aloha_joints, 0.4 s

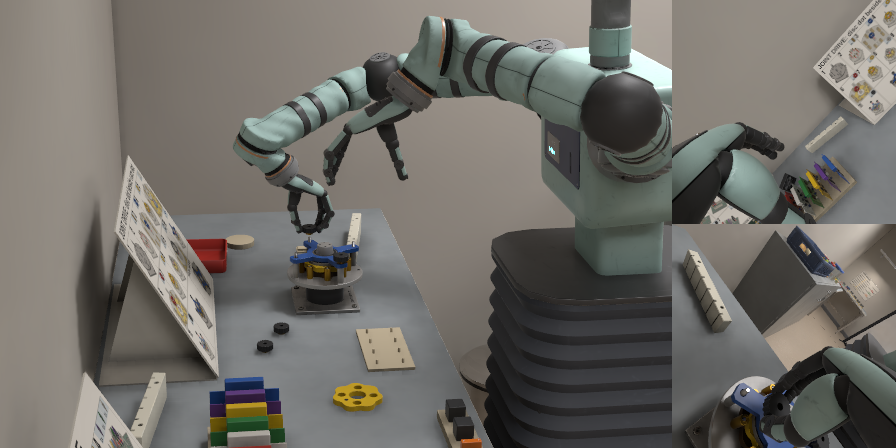R joints 77 48 -84 65 158 -137 -107, 471 -283 142, 0 0 -100, -98 -19 0, 21, tips 12 22 104, 18 55 106, 4 57 105. L joints 100 88 -70 126 110 -92 91, 437 240 405, 0 0 -100, -100 0 0, 81, tips 13 10 103, 18 -89 104, 3 -90 105. Torso joints 306. Base. Camera 643 1691 859, -11 -93 -34, -99 11 0
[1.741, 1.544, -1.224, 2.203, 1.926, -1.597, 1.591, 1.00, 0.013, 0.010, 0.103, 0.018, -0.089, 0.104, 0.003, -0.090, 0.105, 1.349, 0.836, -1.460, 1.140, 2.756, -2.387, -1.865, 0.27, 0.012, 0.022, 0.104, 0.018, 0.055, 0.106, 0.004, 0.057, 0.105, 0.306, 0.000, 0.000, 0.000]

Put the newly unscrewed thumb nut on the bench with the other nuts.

[1.741, 1.544, -1.224, 2.205, 1.926, -1.597, 1.593, 1.00, 0.013, 0.010, 0.103, 0.018, -0.089, 0.104, 0.003, -0.090, 0.105, 1.328, 0.814, -1.408, 1.111, 2.800, -2.015, -1.487, 0.08, 0.014, 0.032, 0.102, 0.017, 0.047, 0.103, 0.004, 0.054, 0.104, 0.306, 0.000, 0.000, 0.000]
